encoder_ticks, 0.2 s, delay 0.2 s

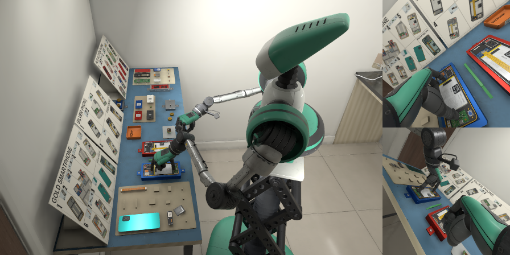R joints 3 51 -27 106 91 -29 -52, 436 -145 924, 26 35 -90, 55 71 44, 0, tips 21 44 80, 17 47 124, 6 44 74, -10 40 66, -22 39 59. L joints 27 18 -53 96 -4 -85 73, 470 54 882, 1 -3 -100, -93 -36 0, 61, tips 15 5 125, 15 -98 126, 6 -45 63, -10 -42 56, -22 -42 51. Torso joints 384. Base. Camera 88 1031 1941, 19 -76 -62, -97 -26 2
2085,2626,1742,3257,3081,1713,1461,0,21,44,80,17,47,124,6,44,74,-10,40,66,-22,39,59,2353,2252,1443,3142,2008,1079,2884,61,15,5,125,15,-98,126,6,-45,63,-10,-42,56,-22,-42,51,384,0,0,2048

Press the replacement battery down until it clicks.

2085,2626,1742,3257,3080,1713,1462,0,21,44,80,17,47,124,6,44,74,-10,40,67,-22,39,59,2359,2268,1455,3164,2029,1076,2857,63,15,7,125,15,-99,126,6,-44,72,-10,-41,62,-21,-39,58,384,0,0,2048
